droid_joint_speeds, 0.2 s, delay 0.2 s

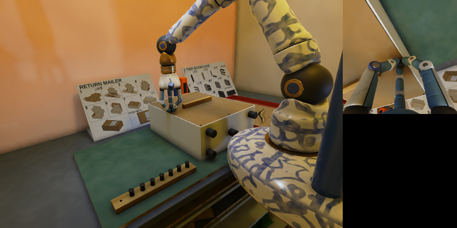R joints 8 27 32 104 -18 53 4, 489 130 172, 0 -1 -100, 88 47 0, 7, tips 0 -9 146, 12 7 146, -10 5 147. Torso joints 583. Base. Camera -130 567 434, 76 -54 -35, -60 -80 -7

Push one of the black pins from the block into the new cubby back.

[-0.03, 0.07, -0.03, -0.01, -0.04, -0.05, 0.03, 0.94, 0.000, 0.032, -0.022, -0.028, -0.021, -0.030, 0.023, -0.030, -0.034, -0.002, 0.000, 0.000, 0.00]
